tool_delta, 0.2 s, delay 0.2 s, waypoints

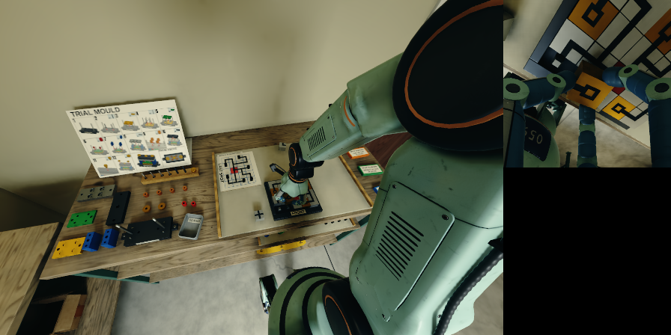R 141 599 300, -1 100 1, 94 1 33, 32, tips 0 -20 145, 23 12 146, -22 13 146. Base. Camera 682, 0 80 59, 100 0 0

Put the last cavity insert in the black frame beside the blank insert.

R483495503500499514485t500506497i482495492m519494492 B499500500
